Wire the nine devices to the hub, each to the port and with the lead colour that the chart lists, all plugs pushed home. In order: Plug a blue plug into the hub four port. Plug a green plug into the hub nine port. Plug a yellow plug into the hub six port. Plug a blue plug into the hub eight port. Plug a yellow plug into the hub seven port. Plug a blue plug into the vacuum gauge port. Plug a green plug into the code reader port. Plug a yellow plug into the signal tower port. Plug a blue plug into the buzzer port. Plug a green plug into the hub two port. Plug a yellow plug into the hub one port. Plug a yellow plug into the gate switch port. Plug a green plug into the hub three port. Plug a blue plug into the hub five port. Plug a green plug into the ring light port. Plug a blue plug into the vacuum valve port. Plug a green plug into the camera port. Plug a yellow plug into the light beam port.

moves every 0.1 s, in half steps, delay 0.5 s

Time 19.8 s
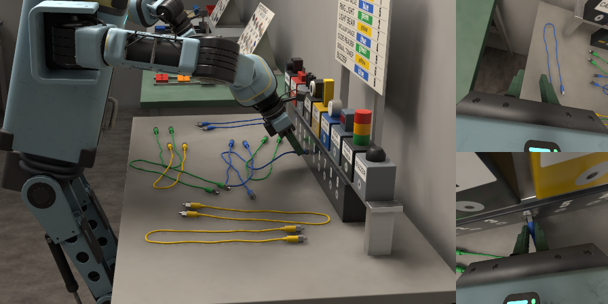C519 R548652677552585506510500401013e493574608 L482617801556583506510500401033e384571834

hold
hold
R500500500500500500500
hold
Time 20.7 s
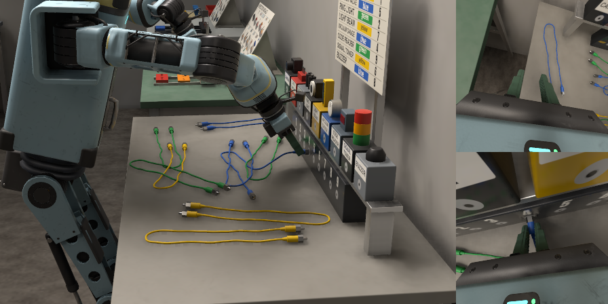C519 R548652677554584506510500401013e493574607 L483617801556583506510500401033e384571834

hold
R498498501500500500507
R487482499
R472462497500502500500
R453450495
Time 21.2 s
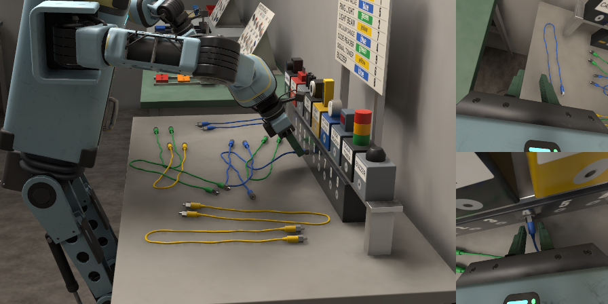C519 R548652677554584506511500401025e493574607 L483617801556583506510500401033e384571834

R441450494500500500500
R442466503500492500500e494474480
R450488519500484500500e498484494
R462500550500462500500e504494509
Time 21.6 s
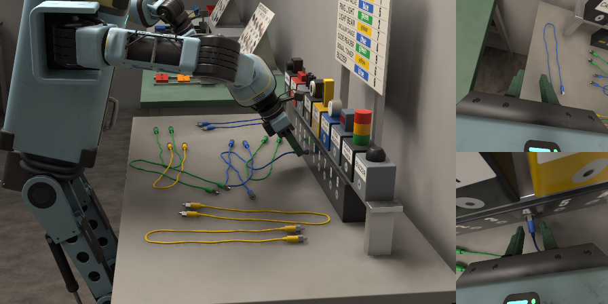C519 R547651677554584506511501401033e492573606 L483617801555583506510500401033e384571834

R468502585499438498500e507496522
R474502604499424498500e509494535
R479504611500420500500e510490547
R483510611500420500500e512490557
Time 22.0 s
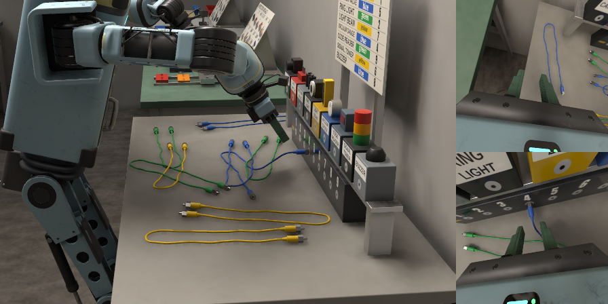C519 R535641676554584507512501401033e491567601 L483617801556583506510500401033e384571834

R485514609500422500500e513478576
R487528598502432499500e511494580
R492544585502444499500e505528572
R496558558501464502500e503550554
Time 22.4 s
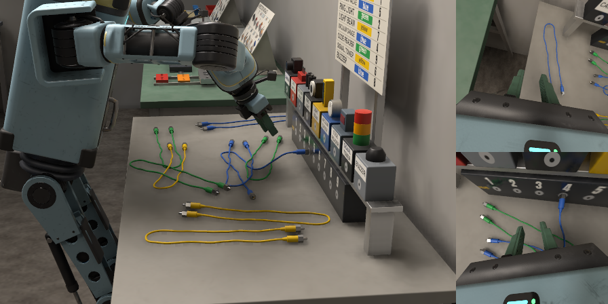C519 R528641692547584528551500414033e492565605 L483617801556583506510500401033e384571834

R501552530503484501500
R501536509
R501512502
hold
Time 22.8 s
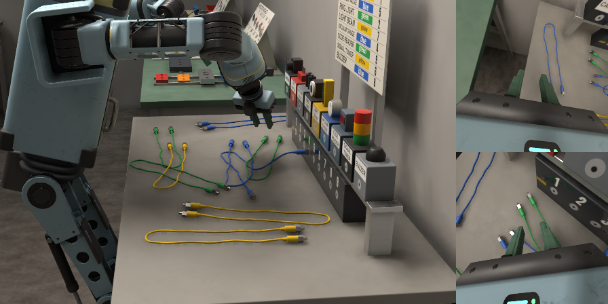C519 R524645715525583549589500455033e495563621 L483617801555583506510500401033e384571834

R500502500
hold
R504506509
R510514525498502501500
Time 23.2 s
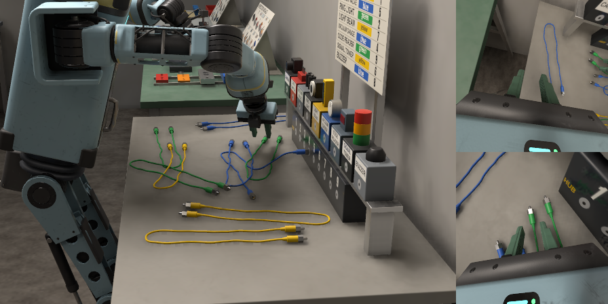C519 R523655724516583554596500471033e495572629 L483617801555583506510500401033e384571834

R510524529
R508530523
R505526511
R502512503
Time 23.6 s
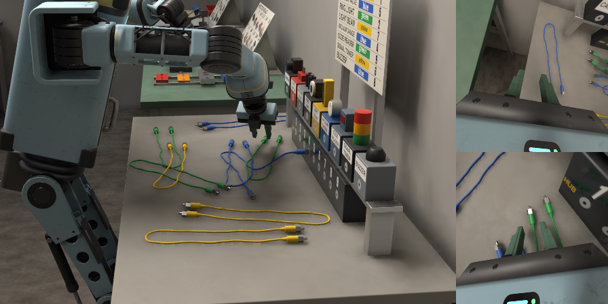C519 R524656724517583554596500470033e495572629 L483617801556583506510500401033e384571834

R501506502499500498500
R501506502499500498467
hold
hold
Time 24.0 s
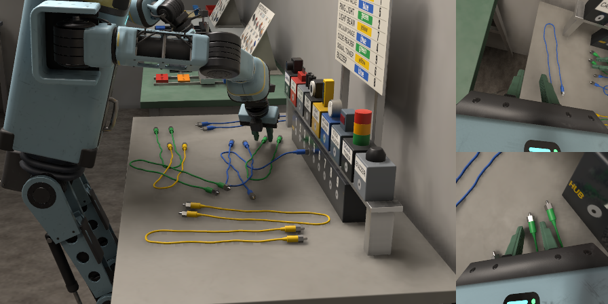C519 R525660729516583553595501470033e494577635 L483617801555583506510500401033e384571834

hold
hold
hold
hold
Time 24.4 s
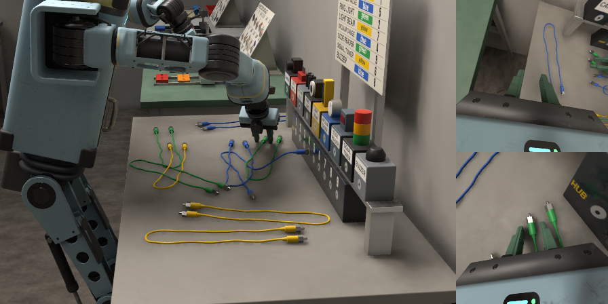C519 R525661730516583553595500470026e494578636 L483617801556583506510500401033e384571834

R504480499
R505450497
R503412491500504500500
R500396476500508500500e503420464
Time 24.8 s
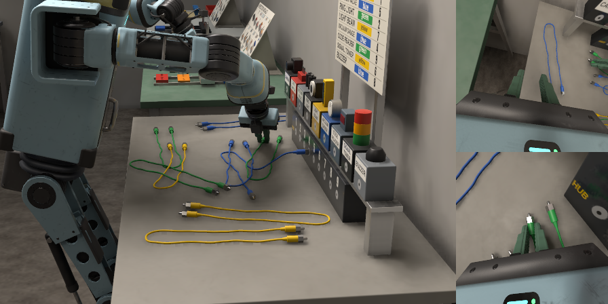C519 R525661730517583553595500470013e494578636 L483617801556583506510500401033e384571834

R502402443500514500500e498414441
R505424412501522502500e493424418
R507460386499528503500
R510484375498532501500
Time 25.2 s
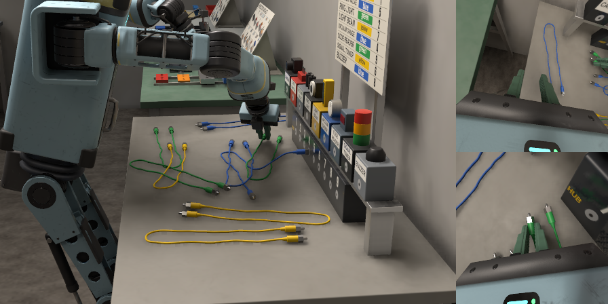C519 R526656729517583553595500470012e495575635 L483617801555583506510500401033e384571834

R511500370498534501500
R511506370500534500500e472494401
R511508370500532500500e466498407
R509506371498532501500e459504404
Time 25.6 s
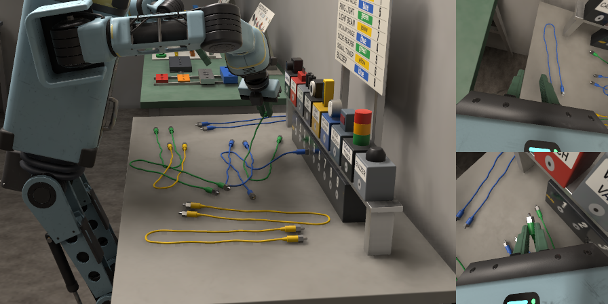C519 R527636718523583551591500459012e494557622 L483617801556583506510500401033e384571834

R509506371498534501500e454510408
R509506371500534500500e446526406
R511504370500534500500
R510508368498534501500
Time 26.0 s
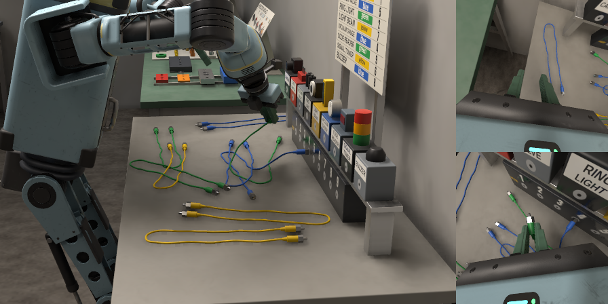C519 R529635689535583543578500438012e489553600 L483617801556583506510500401033e384571834

R511508370498534501500
R509506371498534501500
R512506371498534501500
R515510372500532500500
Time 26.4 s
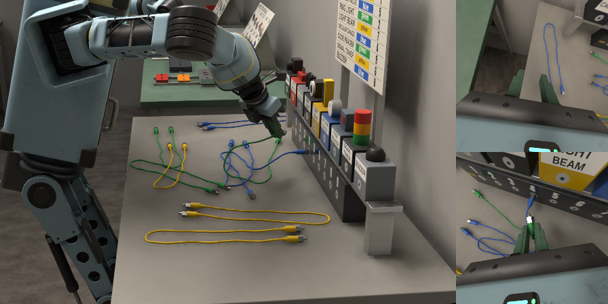C519 R532635661544583533560500420012e479556579 L483617801556583506510500401033e384571834

R525522379500530500500
R539536394498528501500
R554550427498520501500
R562558463500512500500
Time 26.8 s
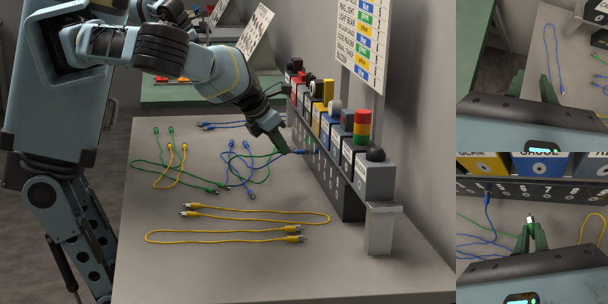C519 R534637632551584520538500407012e465561563 L483617801556583506510500401033e384571834

R551550490
R537534501e535508527
R519516504
hold
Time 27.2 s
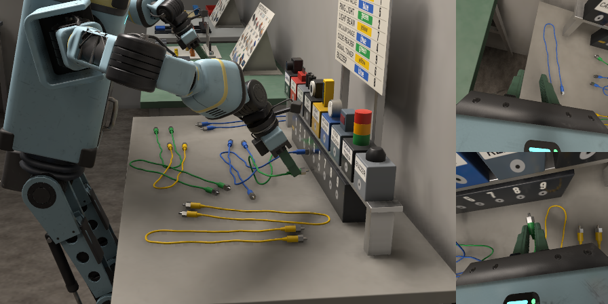C519 R540642606553584508516500401012e456565556 L483617801556583506510500401033e384571834

hold
hold
hold
hold
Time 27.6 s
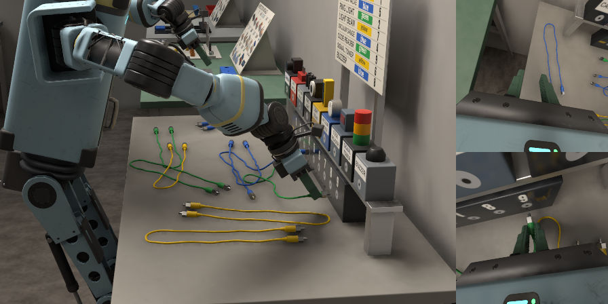C519 R551652601553584505510500401012e464568562 L483617801555583506510500401033e384571834

hold
R501500502
hold
hold
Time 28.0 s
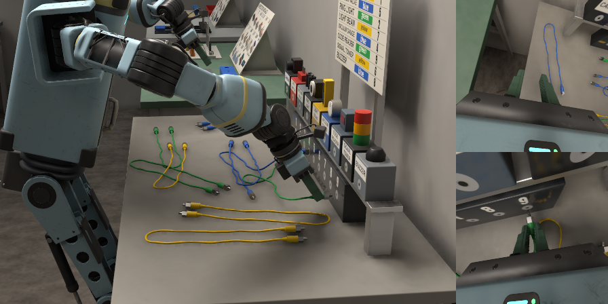C519 R552653602554584505510500401012e465568563 L483617801556583506510500401033e384571834

hold
R504498499
R509494499
R514494500
R516498502
R514500503
R514500500
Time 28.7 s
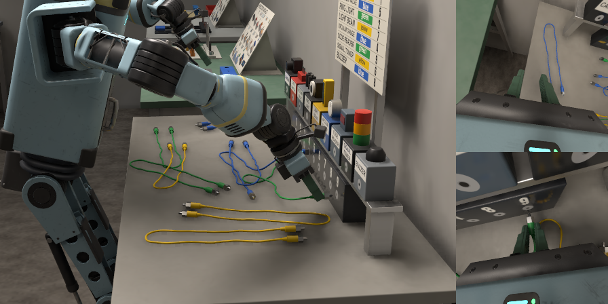C519 R552653602554584505510500401012e465568563 L483617801556583506510500401033e384571834

hold
hold
hold
R509500499
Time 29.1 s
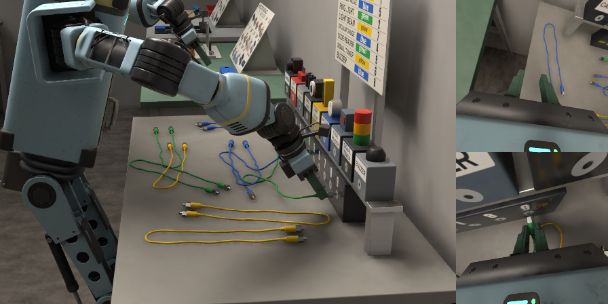C519 R554652602554584505510500401013e467568564 L483617801556583506510500401033e384571834

R514500500
R520498501
R524498500
R527498501
hold
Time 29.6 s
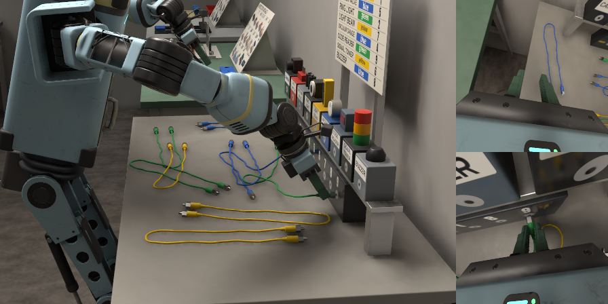C519 R555652602553585505510500401012e467568565 L483617801556583506510500401033e384571834

R517498500
R507498500501500494500
R499498498
R496498498
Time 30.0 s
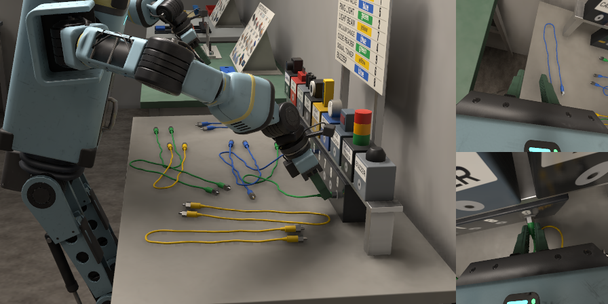C519 R557652602552585505511500401013e469568566 L482617801556583506510500401033e384571834

hold
R497498499
hold
hold
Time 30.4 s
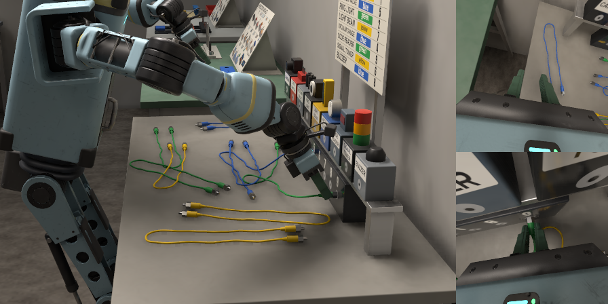C519 R557652602552585505510500401013e468568566 L483617801556583506510500401033e384571834

hold
R500500500
hold
hold
hold
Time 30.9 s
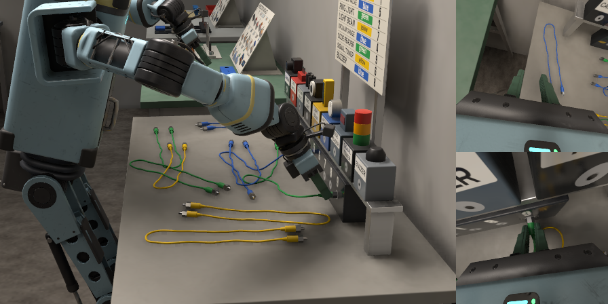C519 R557652602554584506511500401012e468569565 L483617801555583506510500401033e384571834

R497500499500500500514
hold
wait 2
R500498500500500500507
R487482499
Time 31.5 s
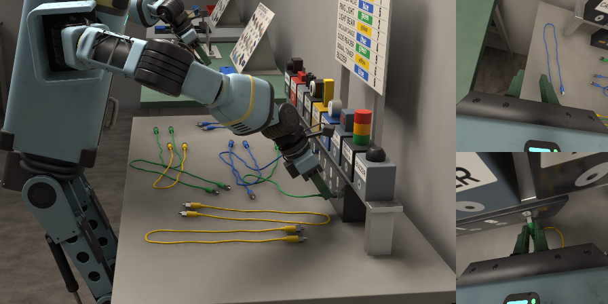C519 R557652602554584506510500401012e468569565 L483617801556583506510500401033e384571834

R471462496
R451450495
R437450492
R435468479500502500500
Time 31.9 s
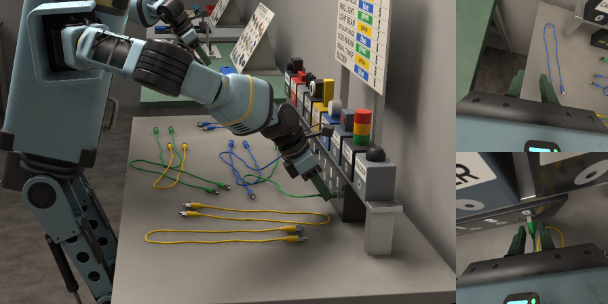C519 R556652602554584506511500401026e467569565 L483617801556583506510500401033e384571834

R437490461
R440504429500504500500
R444506400500508500500
R448512388502510499500
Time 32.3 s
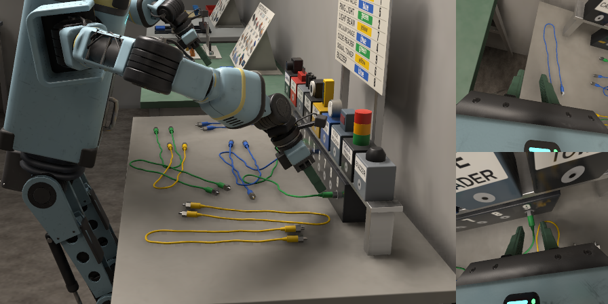C519 R550645602554584506510500401033e461566560 L483617801556583506510500401033e384571834

R455520388501508497500
R469538408499506498500
R485554435500504500500
R499556467
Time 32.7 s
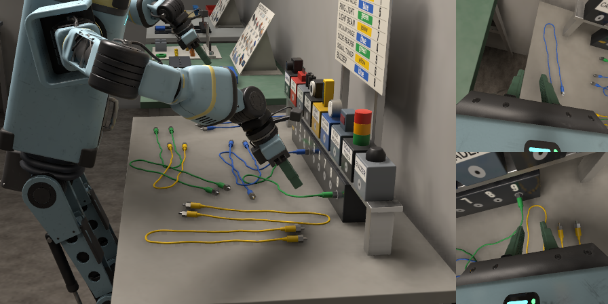C519 R536641592555584504508500400033e445567550 L483617801556583506510500401033e384571834

R507544488
R506526498
hold
hold
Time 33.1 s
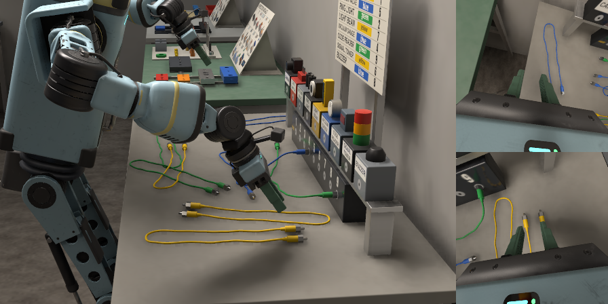C519 R527646569556583501502500400033e429570545 L483617801556583506510500401033e384571834

hold
R517506500
R534516501499500498500
R533526502
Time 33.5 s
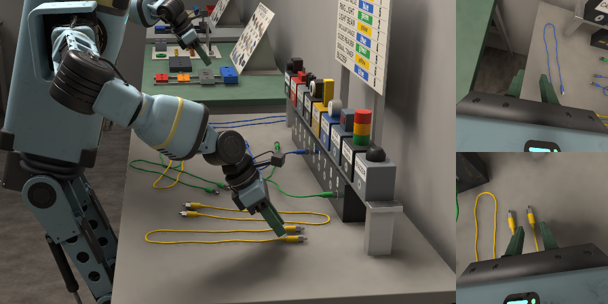C519 R528655565556583501502500400033e432571546 L483617801555583506510500401033e384571834

R520530501
R507520500
hold
hold
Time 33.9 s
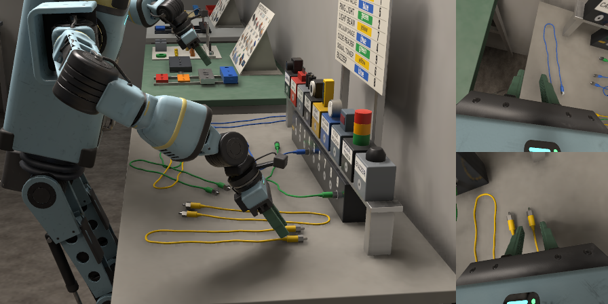C519 R530656565556583501502500400033e433571546 L483617801556583506510500401033e384571834

R500502500498500501467
hold
hold
hold
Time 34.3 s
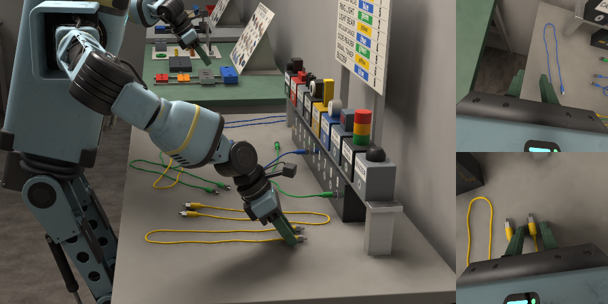C519 R534661565556583501502500400034e440572549 L483617801556583506510500401033e384571834

hold
hold
hold
hold
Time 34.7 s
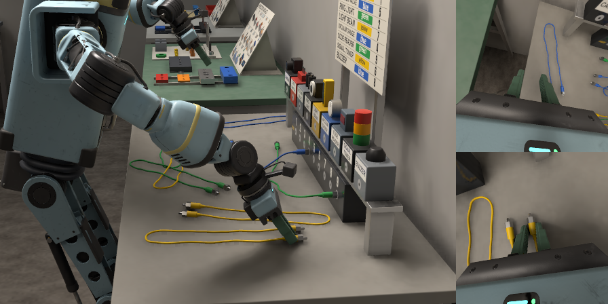C519 R534661565556583500502499400017e440572549 L483617801556583506510500401033e384571834

hold
hold
R500476500
R499446503
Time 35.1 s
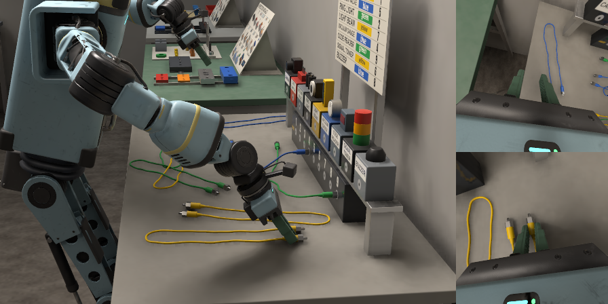C519 R534661565556583500502499400013e440572549 L483617801556583506510500401033e384571834

R502418521
R500408543
R501424579501498502500
R500452611501496502500
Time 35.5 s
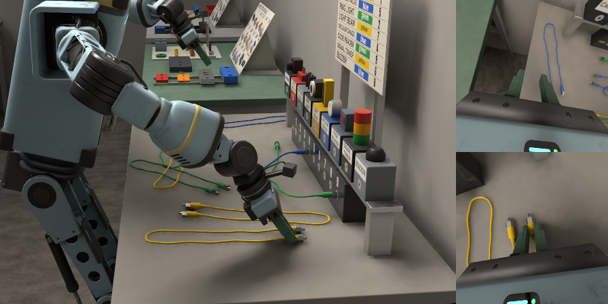C519 R533661565556583500502499400013e440572549 L483617801555583506510500401033e384571834

R501478627500496500500
R500494633500496500500e565492524
R499502634501494502500e576490533
R500502633e580496540
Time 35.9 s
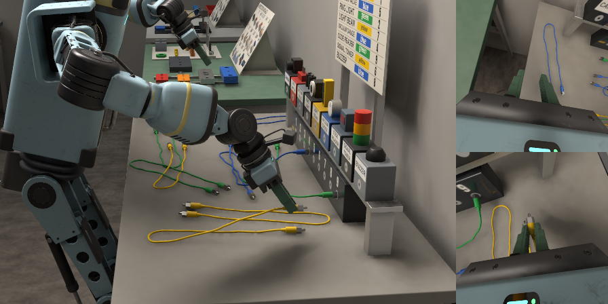C519 R534645570556583500502499400013e435570547 L483617801556583506510500401033e384571834

R499504634501496502500e588500551
R502508634501496502500e590502562
R513512629500494500500e591506574
R526522620e588512583
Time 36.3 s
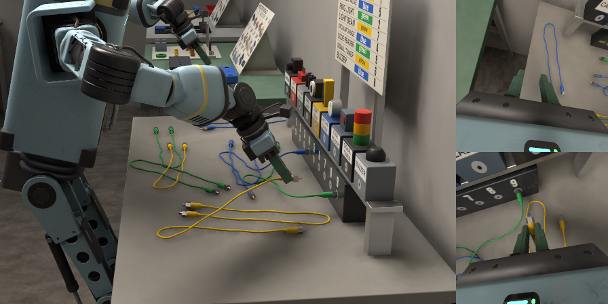C519 R533639596555583502504499400013e444569550 L483617801555583506510500401033e384571834

R543542589501498502500e573522579
R559548559
R553544529500498500500
R540530509
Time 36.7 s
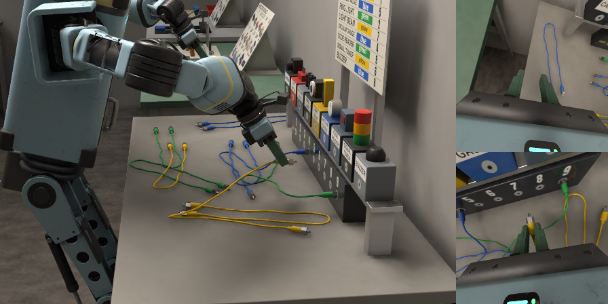C519 R533640629554584504508500400013e463568561 L483617801556583506510500401033e384571834

R522516500
hold
R501500497
hold
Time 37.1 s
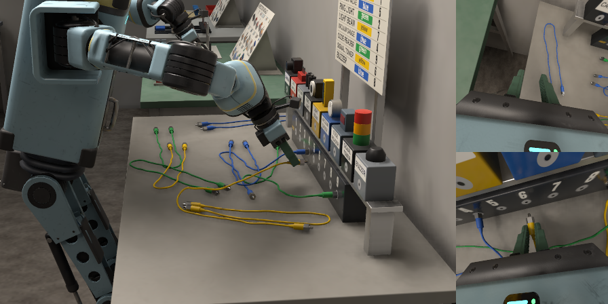C519 R543649646553584505510500400013e479572578 L483617801555583506510500401033e384571834

hold
hold
hold
R499500498
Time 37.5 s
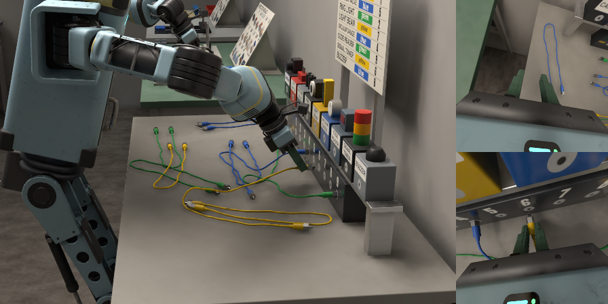C519 R547652647554584506510500401013e482575582 L483617801556583506510500401033e384571834

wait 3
R504498499
R509498499
R513498501
R513498501
